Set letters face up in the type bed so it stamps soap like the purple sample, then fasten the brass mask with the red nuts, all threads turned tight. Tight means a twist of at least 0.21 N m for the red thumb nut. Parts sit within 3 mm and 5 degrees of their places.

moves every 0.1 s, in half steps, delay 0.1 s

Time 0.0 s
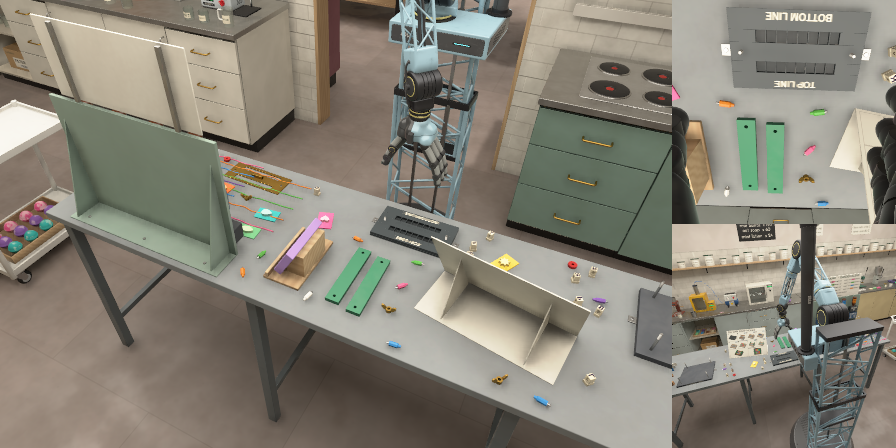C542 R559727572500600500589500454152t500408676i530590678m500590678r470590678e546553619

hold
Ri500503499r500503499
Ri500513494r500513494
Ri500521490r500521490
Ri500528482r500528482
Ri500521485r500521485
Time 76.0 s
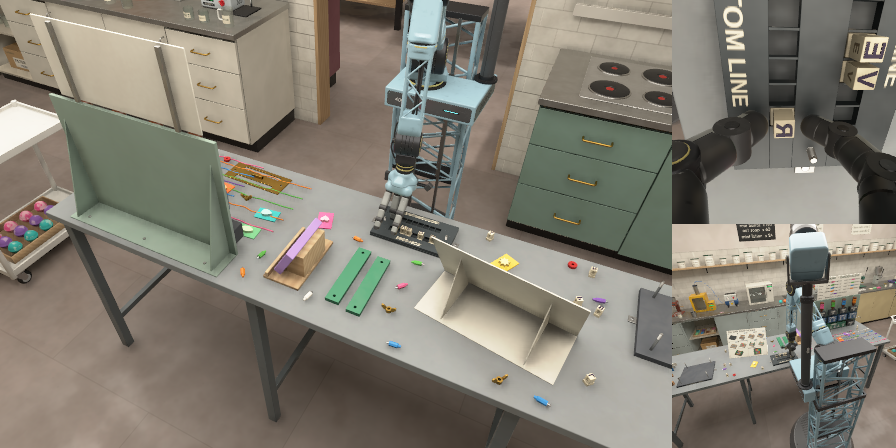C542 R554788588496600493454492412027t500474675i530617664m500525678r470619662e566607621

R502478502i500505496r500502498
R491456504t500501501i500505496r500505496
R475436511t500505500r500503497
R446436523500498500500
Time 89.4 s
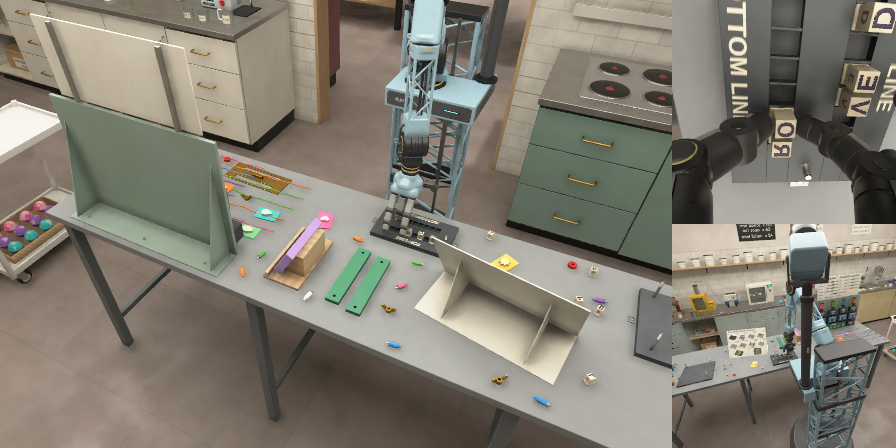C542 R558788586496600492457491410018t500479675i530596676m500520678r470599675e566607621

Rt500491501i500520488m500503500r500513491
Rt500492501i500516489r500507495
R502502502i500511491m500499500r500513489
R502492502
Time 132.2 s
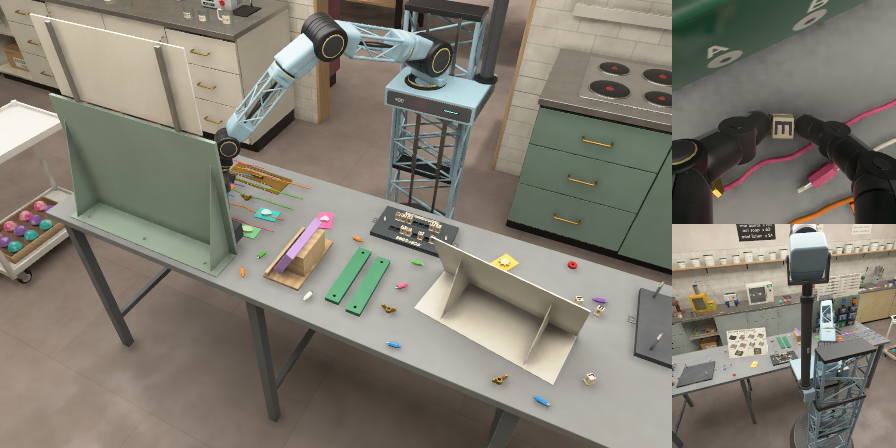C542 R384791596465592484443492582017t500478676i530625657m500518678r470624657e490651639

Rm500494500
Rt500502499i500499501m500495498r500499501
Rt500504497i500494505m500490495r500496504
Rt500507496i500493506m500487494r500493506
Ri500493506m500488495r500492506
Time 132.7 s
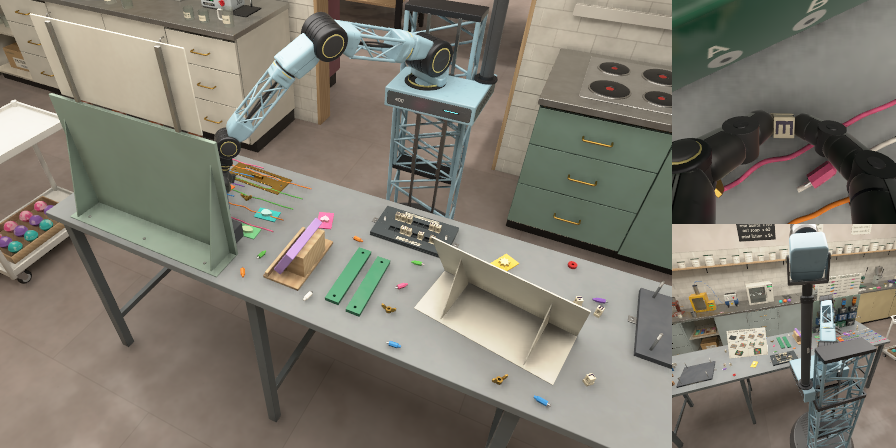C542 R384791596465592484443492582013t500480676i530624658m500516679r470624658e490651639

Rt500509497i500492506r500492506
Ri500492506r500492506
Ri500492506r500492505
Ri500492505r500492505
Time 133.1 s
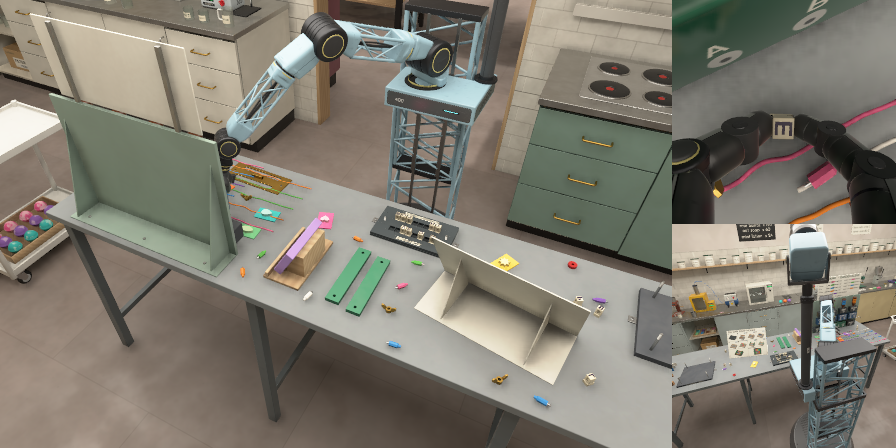C542 R384791596465592484443492582012t500480676i530614665m500515678r470614665e490651639

R500496500i500492505r500492505
R500482500i500492505r500492505
R504464501i500492505r500492505
R516440501r500491504
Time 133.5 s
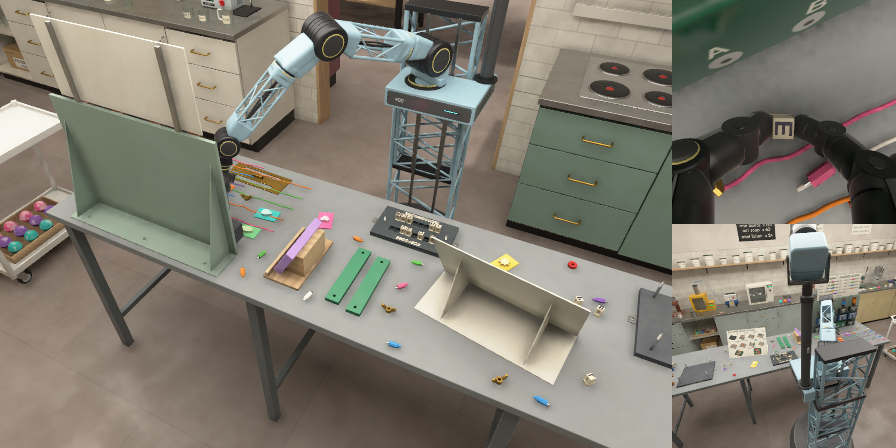C542 R384789596465592484443492582012t500480676i530605671m500515678r470605671e490650639

R536426504
R574428509i500499500r500495502
R607446515
R628470515
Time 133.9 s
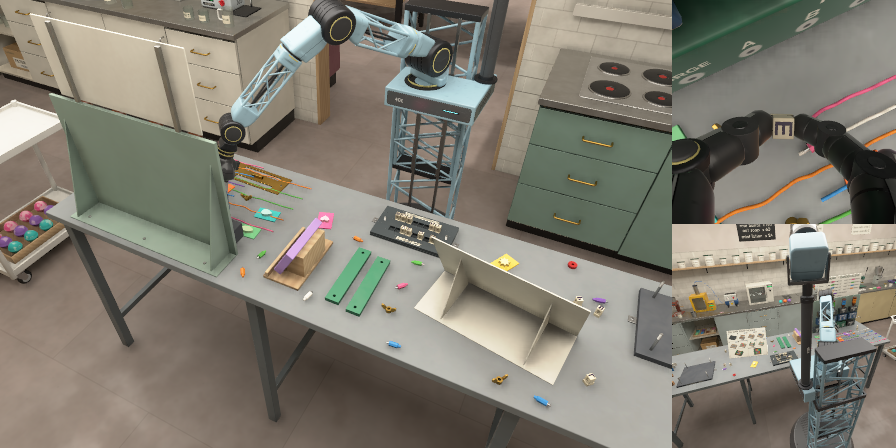C542 R392776597464592484443492582012t500480676i530599675m500515678r470596675e498635640

R634488514i500498501
R636498513
R640500507i500496501
R639500501
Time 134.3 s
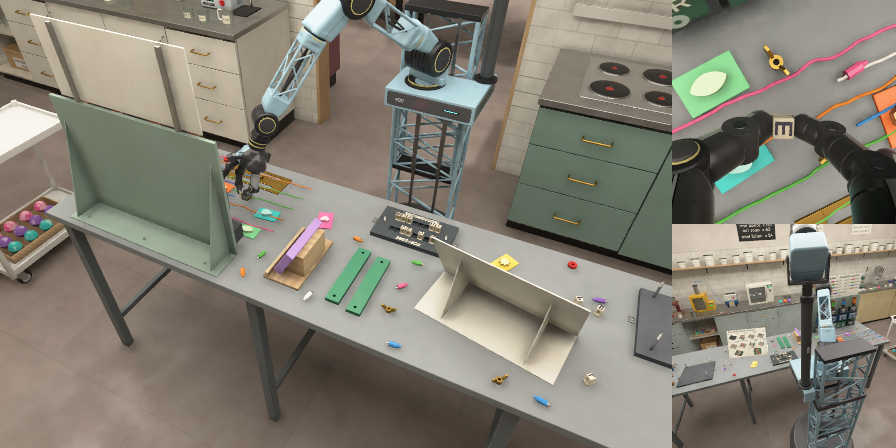C542 R420771600464592484443492582012t500480676i530598675m500515678r470595676e512618641

R638502496
R637502492
R637502490
R636502486
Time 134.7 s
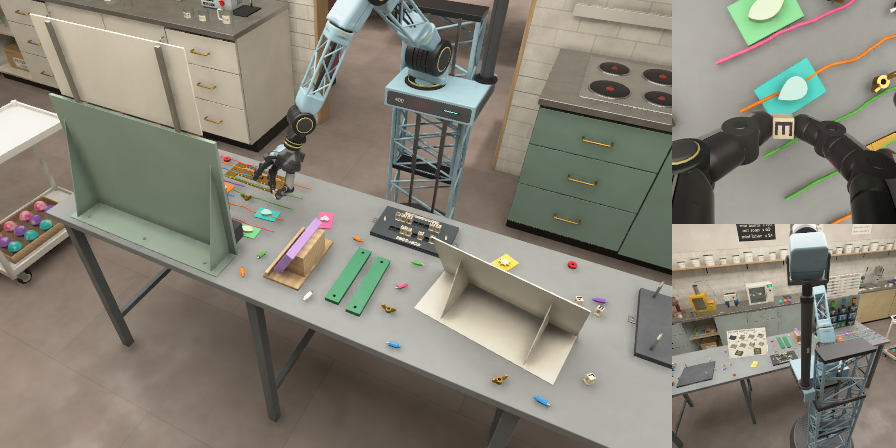C542 R449771599464592484443492582012t500480676i530595676m500515678r470595676e528608638

R635502482
R631500479
R629500480502498498500
R616502482502480498500
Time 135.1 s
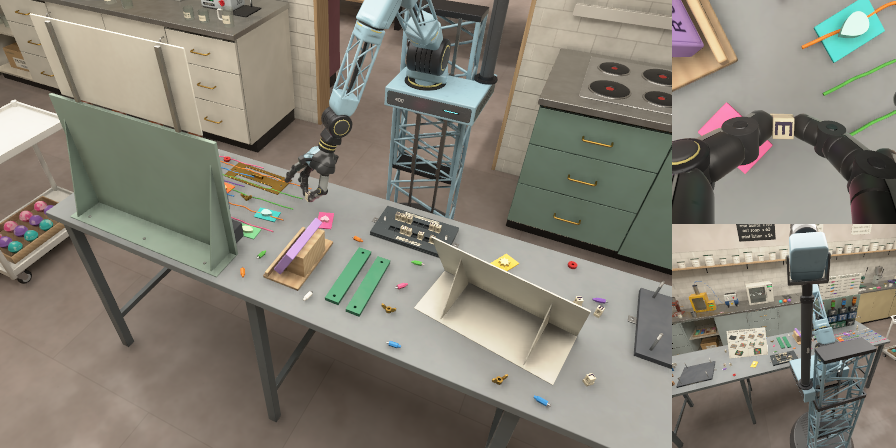C542 R478771595464592484443492582012t500480676i530595676m500515678r470595676e546603633

R599502484500458498500e484476537
R565502491500448498500e441478555
R538498494500450498500e428486558
R528500492500450498500e424492558
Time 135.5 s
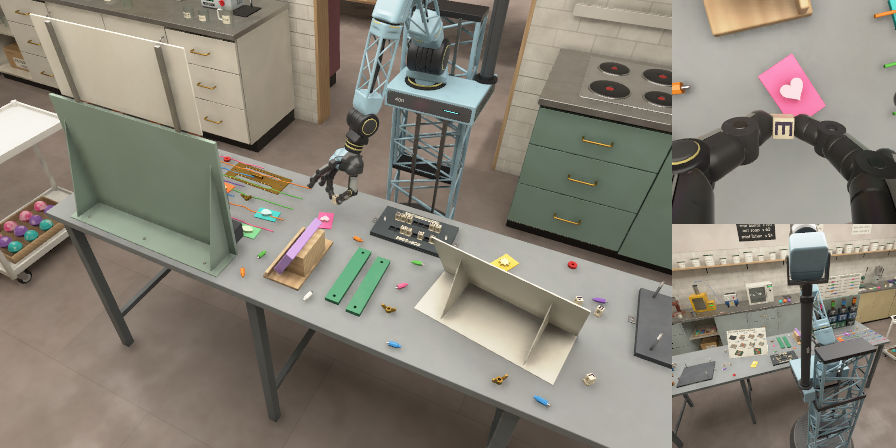C542 R499771592469592477425491565012t500480676i530595676m500515678r470595676e548599637

R524500495498450498500e425496556
R521498496498448498500
R524498495498446498500
R526500493498444498500
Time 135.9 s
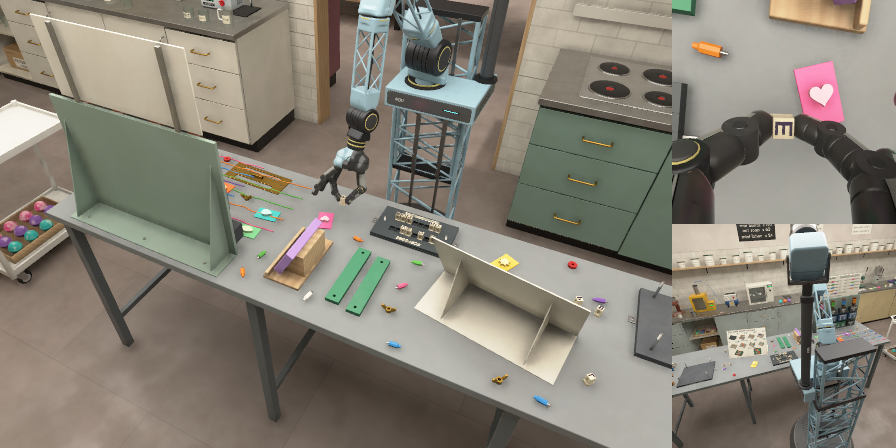C542 R506771591480592468406491533012t500480676i530595676m500515678r470595676e536597647

R526500493498440498500
R524500493498444498500
R513500497498464498500
R502500498498486498500
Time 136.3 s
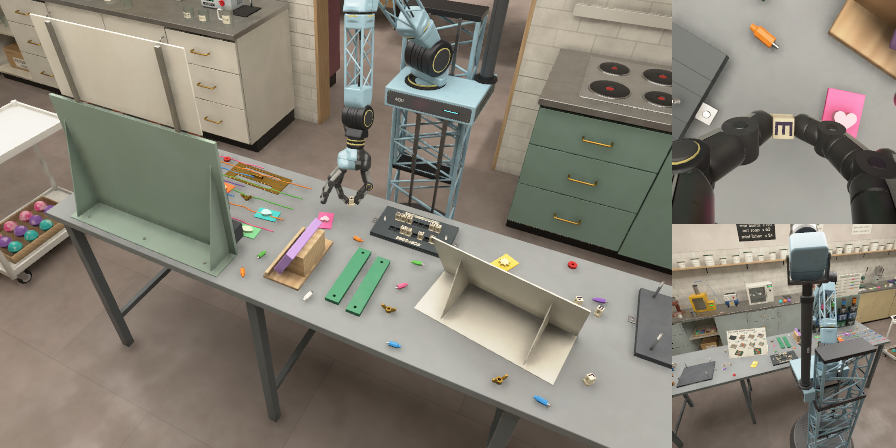C542 R512771589495593462401491493012t500480676i530595676m500515678r470595676e522599657

hold
R498500500498500498500
hold
hold
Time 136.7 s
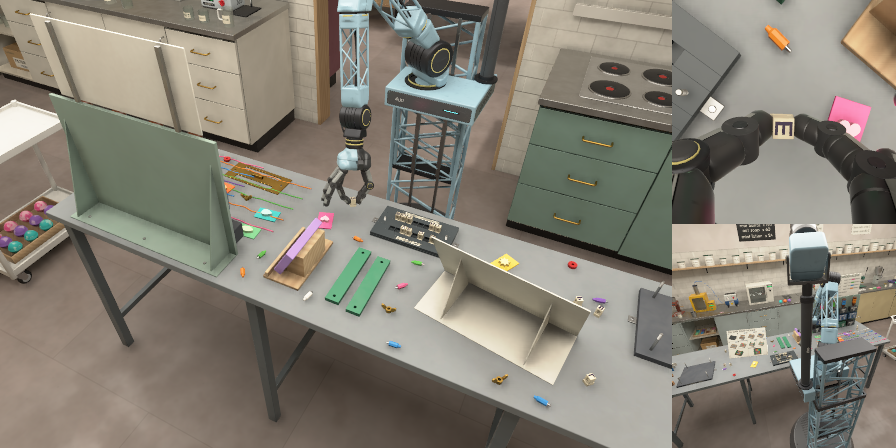C542 R513771589498592462401492487012t500480676i530595676m500515678r470595676e519600660

R515500495500472500500
R528500492500444500500
R530500492500432498500
R535500489500428498500
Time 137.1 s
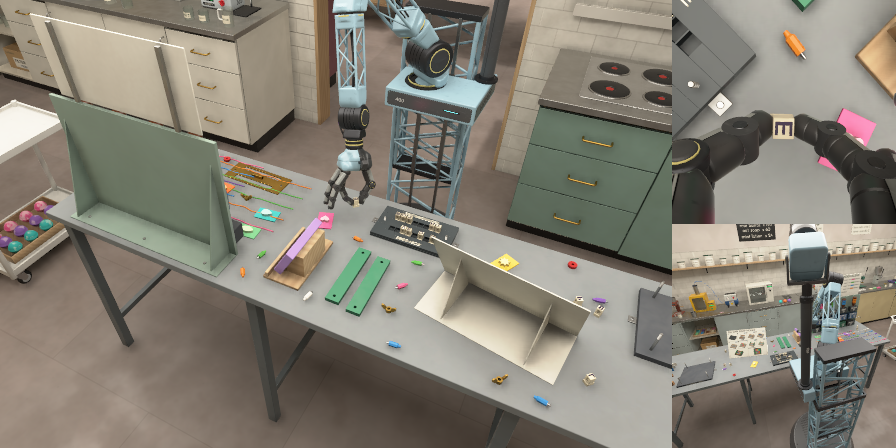C542 R516771588505592462406492468012t500480676i530595676m500515678r470595676e512603664

R540500486498420498500
R542500484498414498500
R540500484498412498500
R545500483501410496500
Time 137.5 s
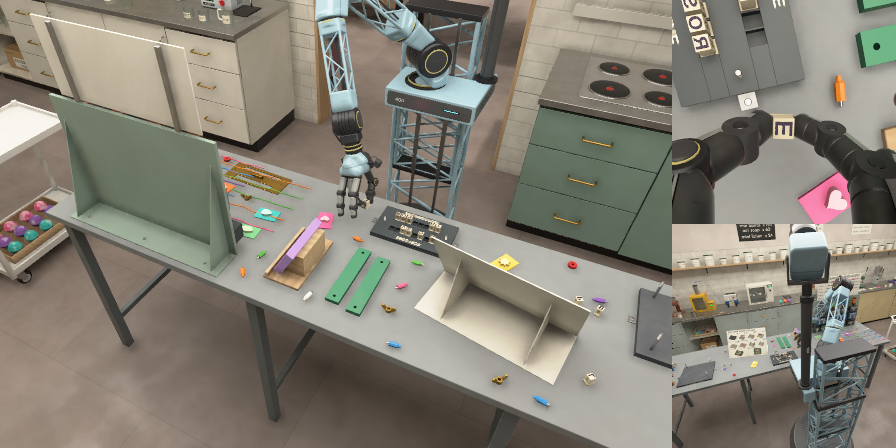C542 R524771586525592471439492421012t500480676i530595676m500515678r470595676e495614674

R547500481501410496500e440590485
R545500481500412498500e458584465
R545502479500412500500e475574446
R548502477500412500500e490566430
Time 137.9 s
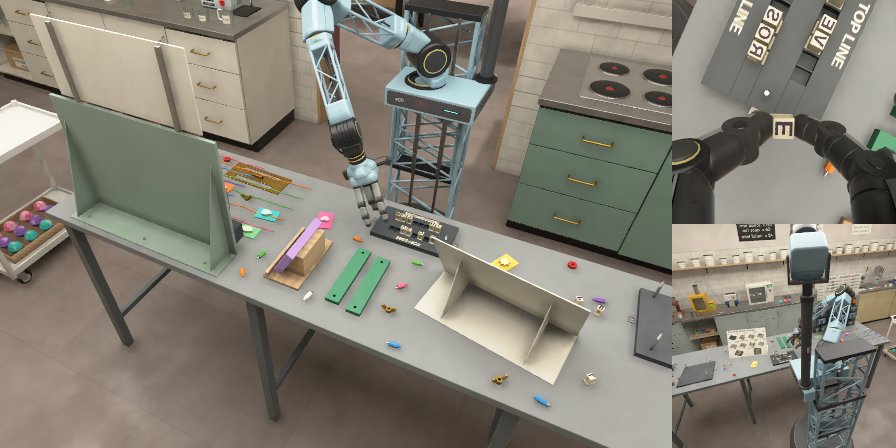C542 R534771582538592493500492400012t500480676i530595675m500515678r470595676e483632672

R548500477502412498500e505558419
R548500477502412500500e517552412
R548500475502412500500e528544406
R550500476502412500500e539536404
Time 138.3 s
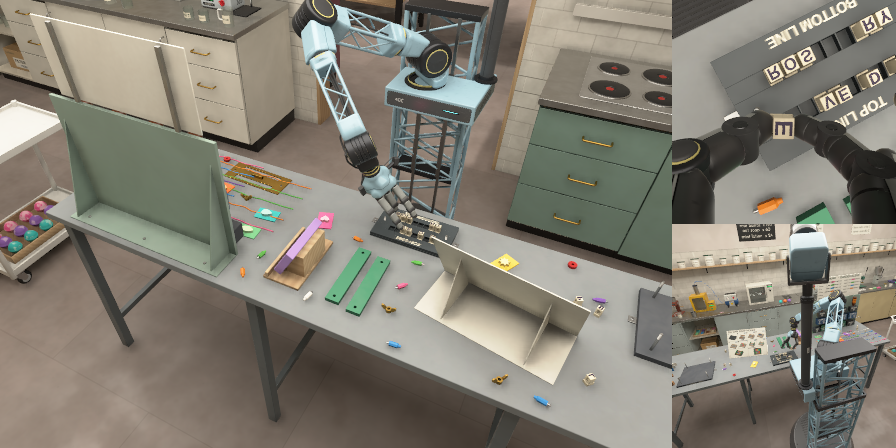C542 R544771578535592518561492421012t500480676i530595675m500515678r470595676e483645656

R550500476502412500500e547530406
R548500475500412502500e552524411
R549500473500412502500e559518414
R549502473500412502500e563518417
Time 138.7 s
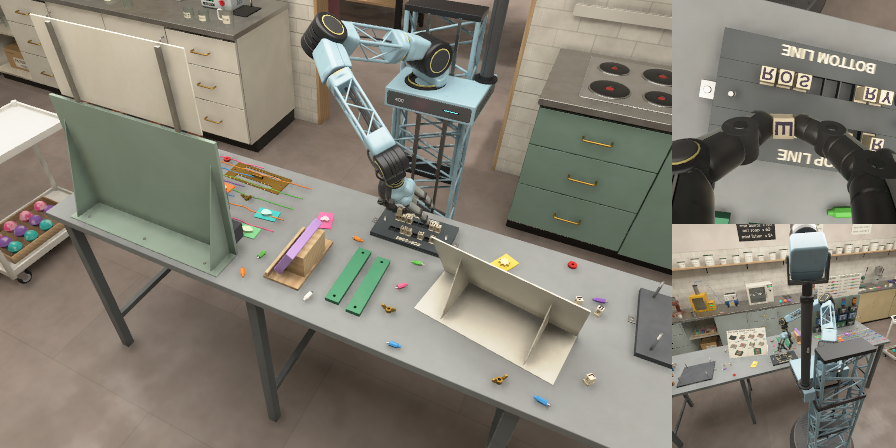C542 R553771573516592535597492475012t500480676i530595675m500515678r470595676e491652637

R549502473500412502500e563512425
R548502475500412502500e563506434
R548504477500412502500e564504440
R548506477500414502500e560502447
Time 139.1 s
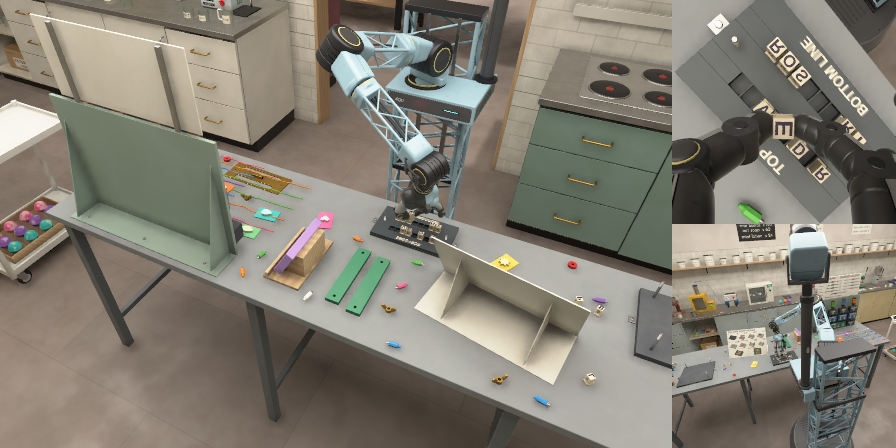C542 R563771568491592538592493539012t500480676i530595675m500515678r470595676e503655622

R554512475500418502500e560506449
R557520471498428502500e557512453
R541530478498456502500e540518466
R519532490498484500500
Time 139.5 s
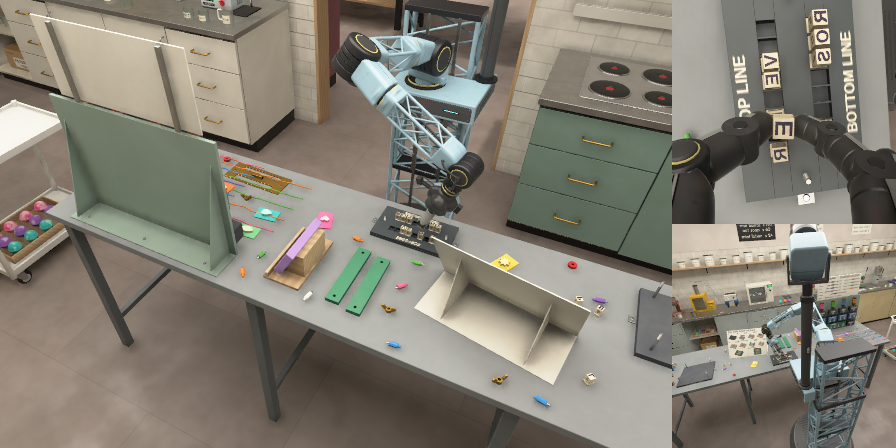C542 R573774562470592526553493585012t500480676i530595675m500515678r470595676e516657611

R504522499
R500508500500500500500
hold
hold
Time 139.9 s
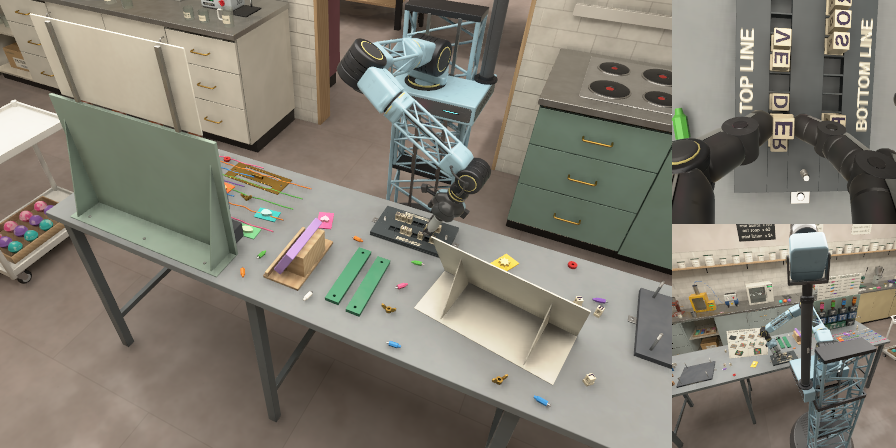C542 R576779560468592523546493588012t500480676i530595675m500515678r470595676e518660608

hold
hold
R500512500500502502500
R498524498
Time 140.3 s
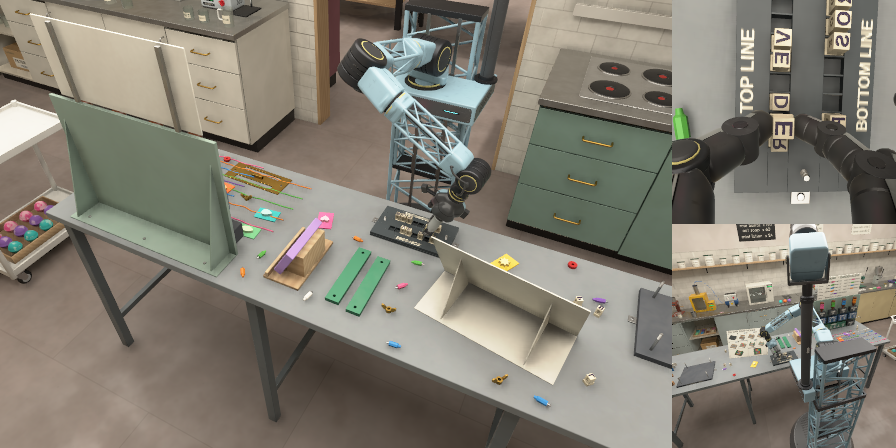C542 R576779560468592524547493588012t500480676i530595675m500515678r470595676e518660608

R500526498
R500520500
R500514502
R500512502e497514497
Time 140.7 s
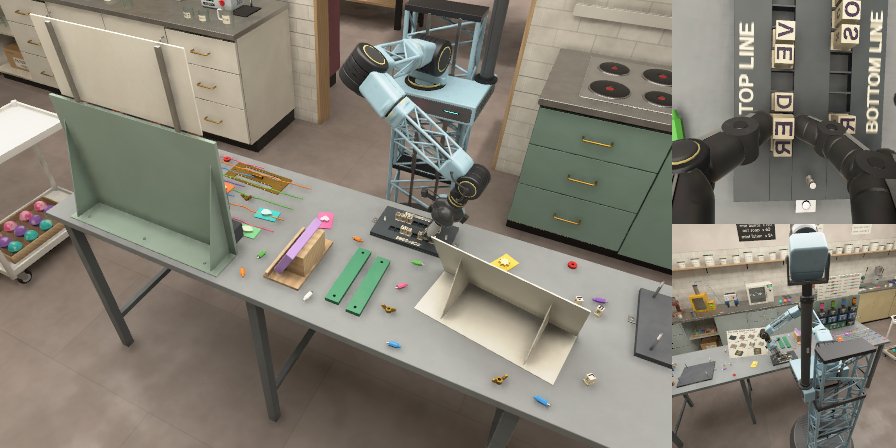C542 R576784560468592524547494588012t500480676i530595675m500515678r470595676e520662606

R500510500
R500508500
R500506500
R500508500
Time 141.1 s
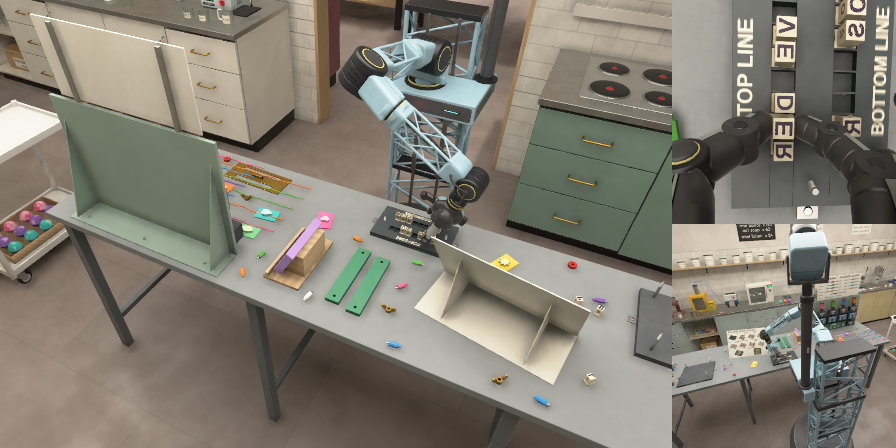C542 R576786560468592524547494588012t500480676i530595675m500515678r470595676e519665606

R500510500
R500512500
hold
hold
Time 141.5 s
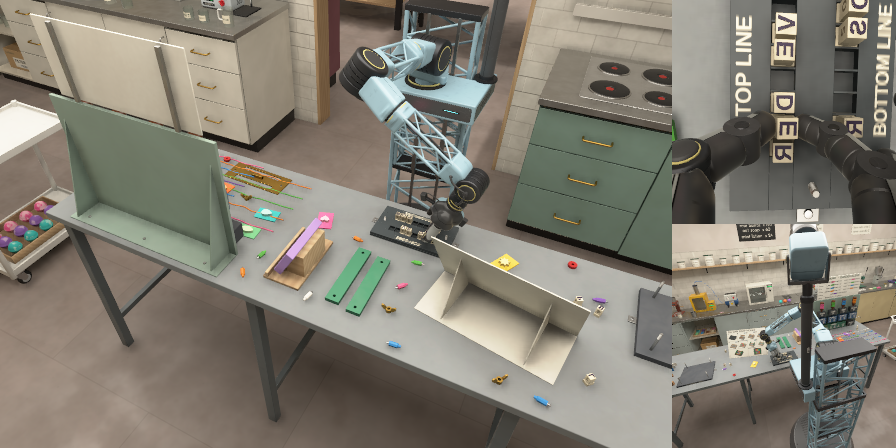C542 R576787560468592524547494588011t500482675i530595675m500517678r470595676e520665605

Rt500504499i500499501m500489496
Rt500501500i500500501m500496499
Rt500499500i500500499m500500501
Ri500500499m500501500
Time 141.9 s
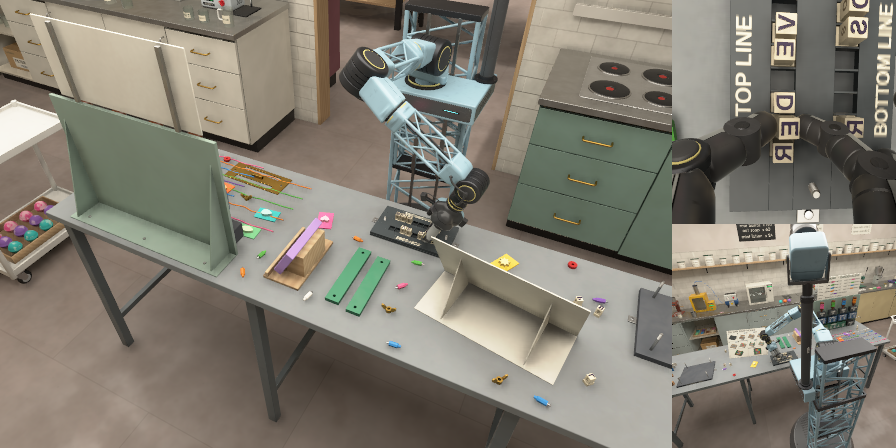C542 R576787560467592524547494588012t500483675i530595676m500518678r470595676e520665605

Rt500498500
R500506500t500497501i500501500m500500499
Rt500495501i500502499m500501499r500502499
Rt500491502i500510496m500504499r500507497
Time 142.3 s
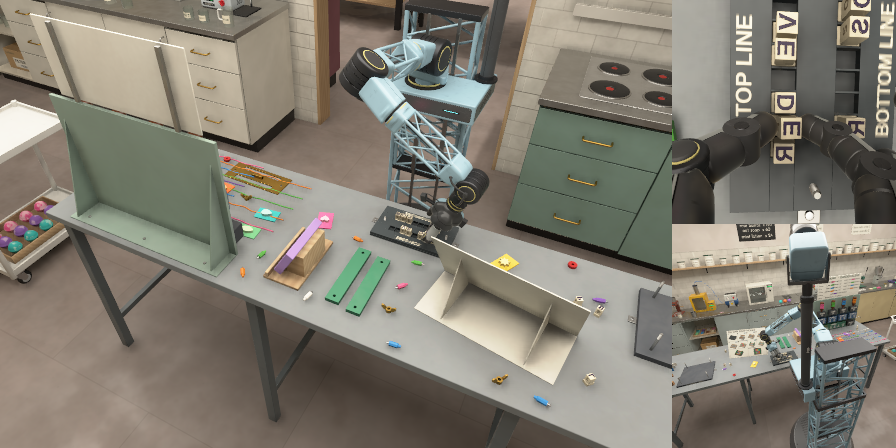C542 R576788560468592524547494588015t500483674i530595675m500521679r470595676e520665605

Rt500489502i500519490m500504499r500522487
Rt500487503i500518490m500503500
Rt500486503i500516489m500501500r500517489
Rt500487503i500512491r500512491
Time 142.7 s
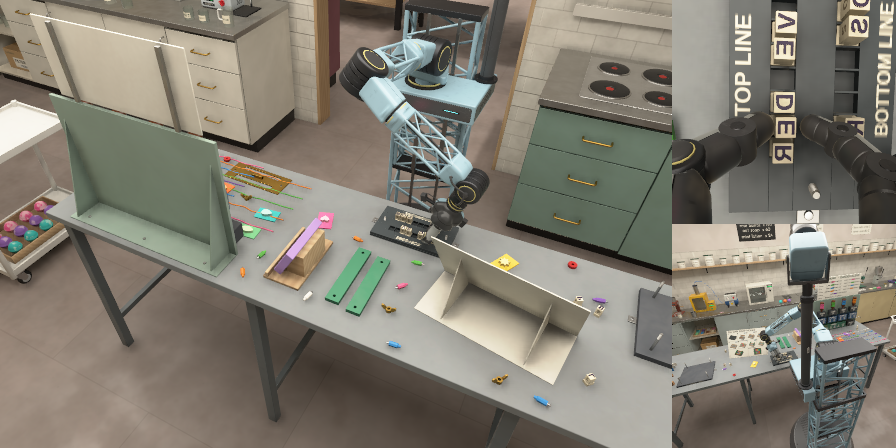C542 R576788560467592523547494588022t500479674i530611668m500524678r470611667e520665605

R498502500t500487503i500509492m500499500r500508493
R498490500t500488503i500506495
R498476500500502500500t500490503r500503497
R491452502t500500501e488472516
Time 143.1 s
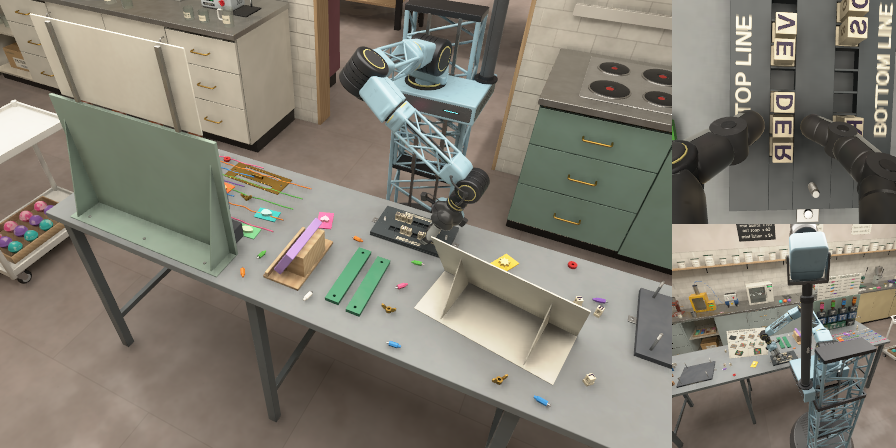C542 R576787560467592523547494588032t500469676i530622660m500524678r470623658e520664606

R480436506500506500500t500507499i500504496e480462526
R444440513500514500500t500509499e460458543
R412452518500520500500e443462557
R390472526502524498500t500504499i500504496e433472566
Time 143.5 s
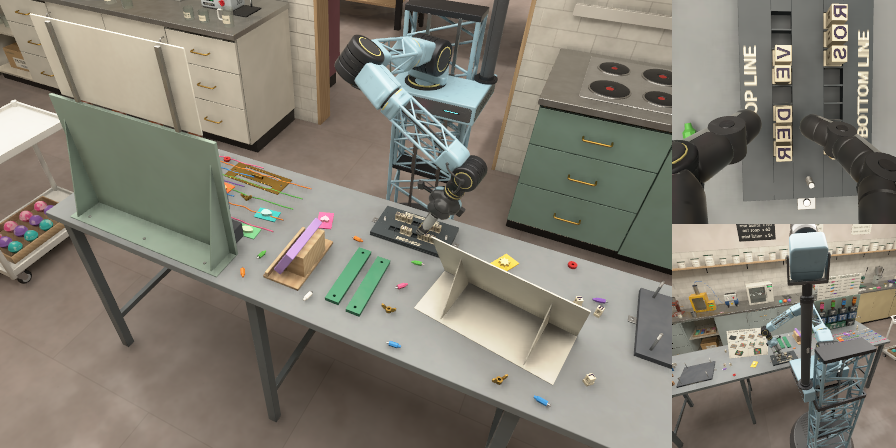C542 R570775561468592524552495585030t500470677i530622659m500524678r470624657e515657611

R384486528502524498500e433484566
R384496527500524500500e437490564
R386498525500524502500e444492562
R401500522502520500500e457496550
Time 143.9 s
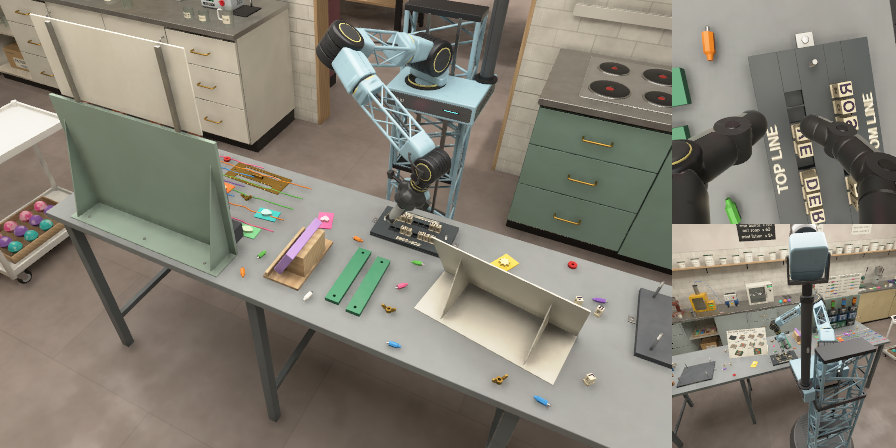C542 R546771567474592530566494575026t500474676i530622660m500524678r470624657e500652626

R419500518502516500500e467496542
R442502514e477498530
R461500510500504502500e486498519
R481498504
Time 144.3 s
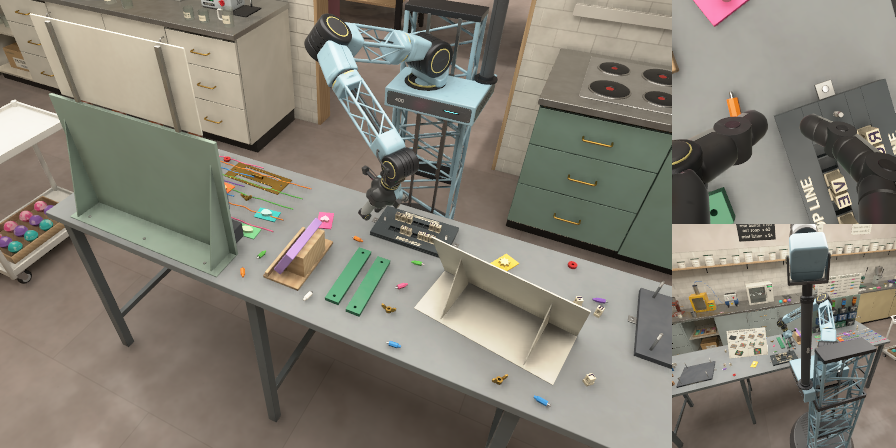C542 R528771571478592533574494567026t500474676i530622660m500524678r470624657e492651636

hold
hold
hold
hold
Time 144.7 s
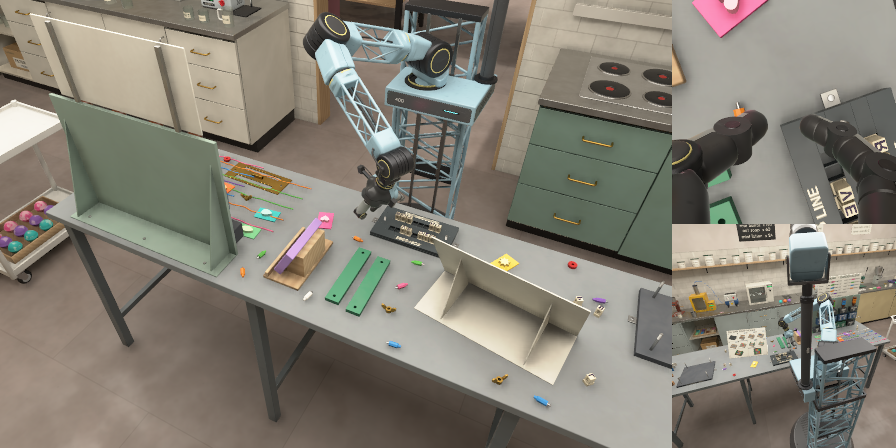C542 R526771572478592533575494566026t500474676i530622660m500524678r470624657e492651637

B500500504
B500500510
B500500518
B500500525
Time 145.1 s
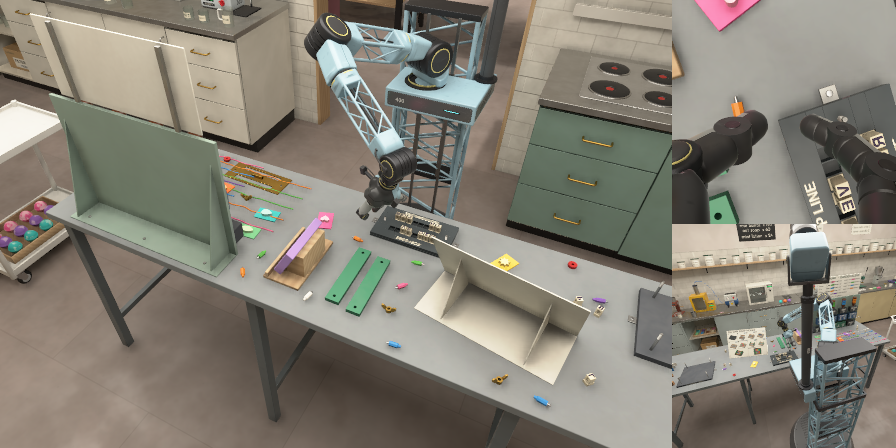C542 R529771571477592533574494567026t500474676i530622660m500524678r470624657e493651636

R502500500 B500500532
B500500539
R502500498 B500500546
R502500498 B500500551
